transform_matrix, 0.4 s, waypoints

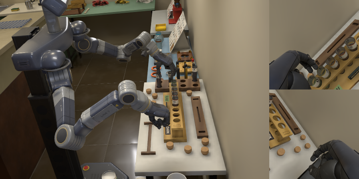R 511 -380 217, 0 0 -100, 91 40 0, 0, tips 17 47 121, 21 73 125, 5 33 83, -10 40 66, -21 39 59. L 550 114 189, 0 1 -100, -98 22 0, 48, tips 15 -15 125, 24 -78 126, 6 -78 126, -10 -40 66, -22 -39 60. Base. Camera 553 -1297 929, -11 86 -50, 99 7 -11
right matrix: -0.404 0.915 0.002 0.511 0.915 0.404 0.002 -0.380 0.000 0.003 -1.000 0.217; gripper: 0.000; thumb: 0.017 0.047 0.121; index: 0.021 0.073 0.125; middle: 0.005 0.033 0.083; ring: -0.010 0.040 0.066; little: -0.021 0.039 0.059
left matrix: -0.221 -0.975 0.000 0.550 -0.975 0.221 0.007 0.114 -0.007 0.001 -1.000 0.189; gripper: 0.048; thumb: 0.015 -0.015 0.125; index: 0.024 -0.078 0.126; middle: 0.006 -0.078 0.126; ring: -0.010 -0.040 0.066; little: -0.022 -0.039 0.060
base: 0.000 0.000 0.000

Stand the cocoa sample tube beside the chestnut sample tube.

right matrix: -0.404 0.915 0.003 0.511 0.915 0.404 0.000 -0.380 -0.001 0.002 -1.000 0.217; thumb: 0.015 0.048 0.121; middle: 0.005 0.033 0.082; ring: -0.010 0.041 0.066
left matrix: -0.616 -0.787 0.001 0.510 -0.787 0.616 0.003 0.262 -0.003 0.001 -1.000 0.164; middle: 0.006 -0.078 0.125; little: -0.021 -0.039 0.059
